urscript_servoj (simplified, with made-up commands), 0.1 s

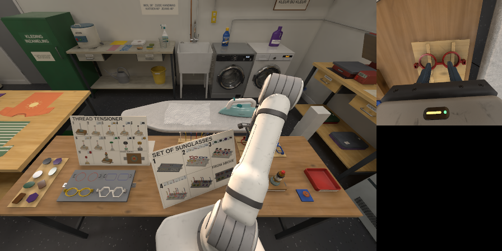R joints 42 49 95 0 36 60, 485 -386 904, 0 0 -100, 98 -21 0, 40. Torso joints 601. Base. Head -14 44. Camera 3 130 1636, 69 -17 -70, -24 -97 0
servoj([0.7371, 0.8564, 1.6579, -0.0014, 0.6296, 1.0446])
rq_move(162)
set_torso([0.601])
set_base([0.000, 0.000, 0.0000])
set_head([-0.2435, 0.7739])

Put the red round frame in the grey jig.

servoj([0.7385, 0.8739, 1.6510, -0.0016, 0.6200, 1.0421])
set_base([0.000, 0.000, 0.0002])
